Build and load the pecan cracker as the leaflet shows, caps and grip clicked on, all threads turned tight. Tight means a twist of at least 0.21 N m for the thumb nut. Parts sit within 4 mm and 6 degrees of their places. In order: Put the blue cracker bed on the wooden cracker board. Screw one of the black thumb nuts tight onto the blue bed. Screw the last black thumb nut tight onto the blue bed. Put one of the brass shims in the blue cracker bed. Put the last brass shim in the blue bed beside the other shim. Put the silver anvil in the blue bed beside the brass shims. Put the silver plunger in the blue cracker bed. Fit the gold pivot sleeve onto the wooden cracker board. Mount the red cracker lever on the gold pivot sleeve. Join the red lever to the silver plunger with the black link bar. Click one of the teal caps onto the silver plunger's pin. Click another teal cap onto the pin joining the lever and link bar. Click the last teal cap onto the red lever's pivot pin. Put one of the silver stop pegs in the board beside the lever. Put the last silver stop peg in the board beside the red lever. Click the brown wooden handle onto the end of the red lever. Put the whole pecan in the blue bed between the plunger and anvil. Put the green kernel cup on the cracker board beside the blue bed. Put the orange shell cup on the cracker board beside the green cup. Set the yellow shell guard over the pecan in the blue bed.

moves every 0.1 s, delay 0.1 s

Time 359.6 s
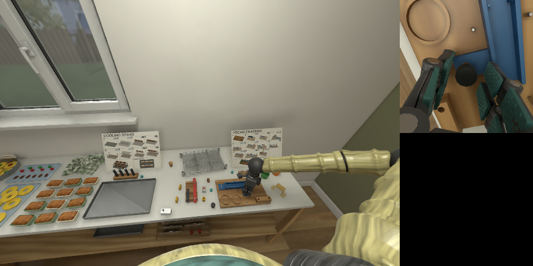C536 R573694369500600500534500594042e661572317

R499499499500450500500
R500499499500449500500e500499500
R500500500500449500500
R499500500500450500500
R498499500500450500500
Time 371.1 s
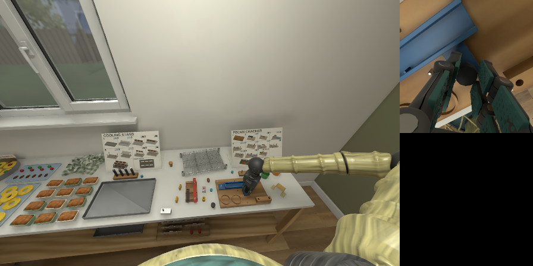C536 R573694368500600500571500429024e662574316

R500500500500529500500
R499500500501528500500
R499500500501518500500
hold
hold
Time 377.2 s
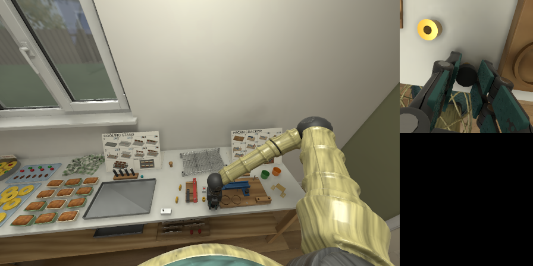C536 R517702348500600500600500498025e615575363

hold
hold
R500492500500499500504
R500485500500497500500
R500481500500491500500
R500481500500486500500e505486497
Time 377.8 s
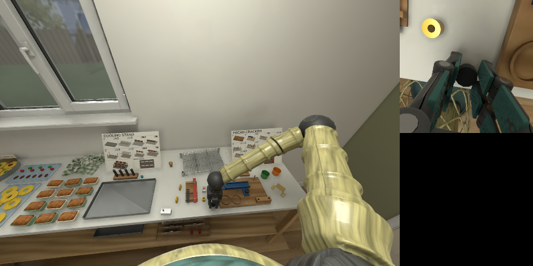C536 R517698348500600500600500501024e616573363

R500480501499484500500e503485497
R500480502499483500500e503483497
R501480503500482500500
R502481504500482500500
R503480507500482499500
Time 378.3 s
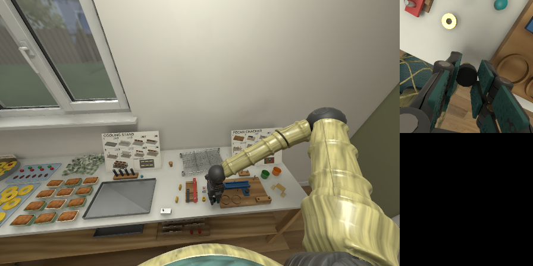C536 R518686349500600500594500533024e618564361

R504482509500482499500
R505484511500482500500
R506486513500482500500
R507489514500483500500
R508492516500483500500
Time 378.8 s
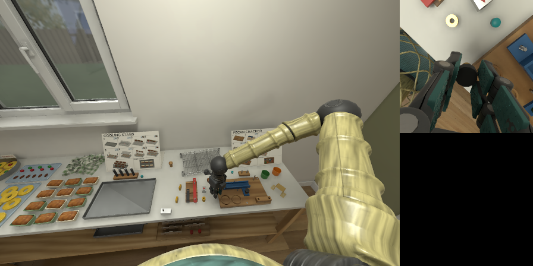C536 R521678356500600500577500563024e621555358

R509495517500482499500
R509498518500482499500
R509500518500483500500e505498496
R509501517500483500500e506501496
R509503517500482500500
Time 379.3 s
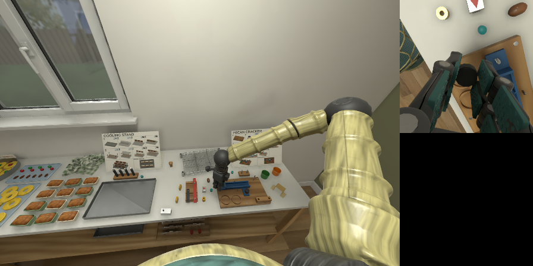C536 R526677366501600500549500587024e625552354

R509504517500482500500
R509505518501482500500
R508506516501482500500
R508509515500483499500
R507512513500483499500
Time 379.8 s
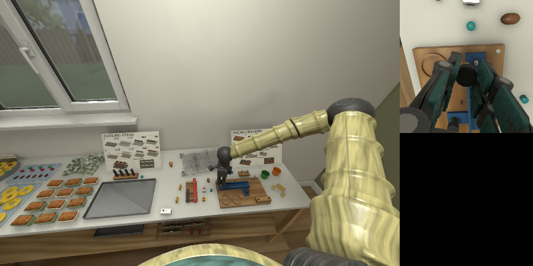C536 R531680376501600500517500599024e625552354

R505514511500483500500
R504515507501484500500
R502512503501488500500
R500508501500492500500
R500504500500496500500
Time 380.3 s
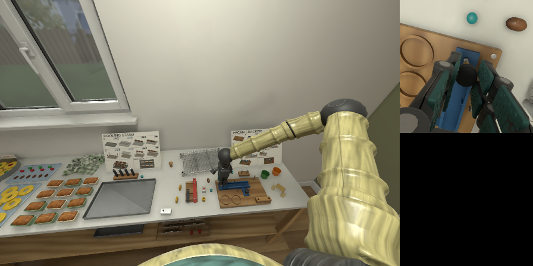C536 R533687379501600500491500600024e623554356

hold
hold
hold
R499504500500499501500
R499509499
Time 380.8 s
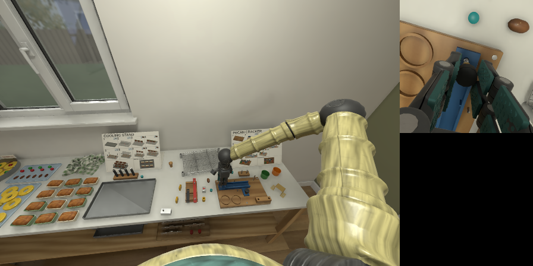C536 R533688379501600501490500600024e623554356

R500510499
R500509500e501507501
R500508499
R500508499
hold
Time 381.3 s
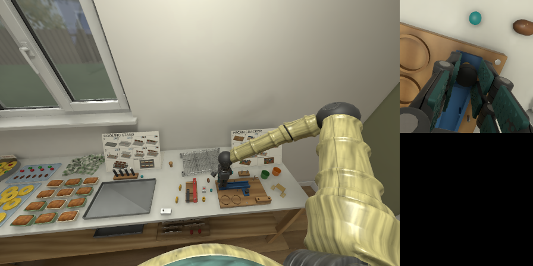C536 R533693379500600500490500599024e622557357

hold
R500501500500513500500
R500501500500527500500
R500501500500539500500
R500501500500547500500e508511496
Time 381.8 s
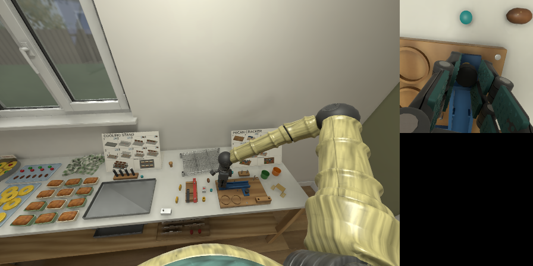C536 R533694379500600500525500597025e623559357

R500501500501551500500
R500501500501551500500
R500501500500551500500
R500501500500552500500e507510496
R500501500500552500500
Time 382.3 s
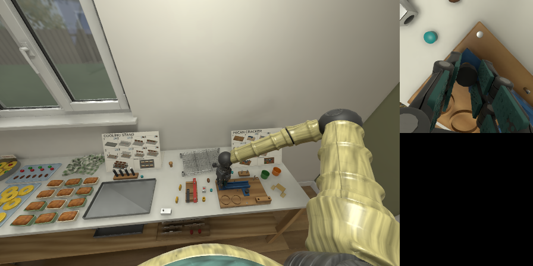C536 R533694379500600500590500544025e626563355

R500501500500551500500
R500501500500551500500e506511496
R500501500500552500500
R500501500500552500500
R500501500500552500500
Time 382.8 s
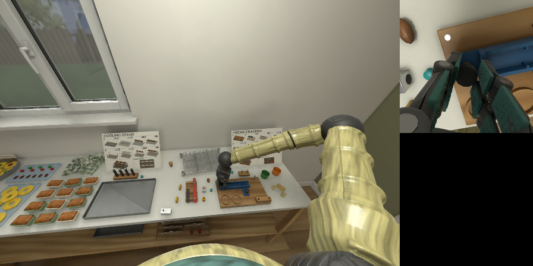C536 R533694379500600500582500443025e630568353

R500501500500552500500
R500501500500550500500e506509496
R500501500500543500500
R500501500500533500500
R500501500500518500500
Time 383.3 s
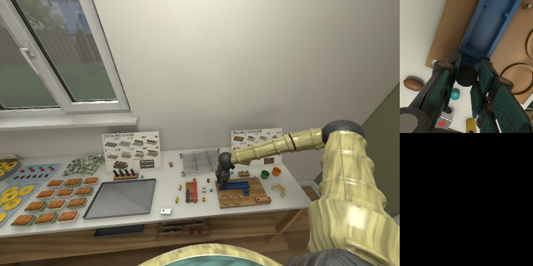C536 R533694379500600500518500402025e632572352

R500501500500506500500
hold
hold
R500501500500500500516
hold
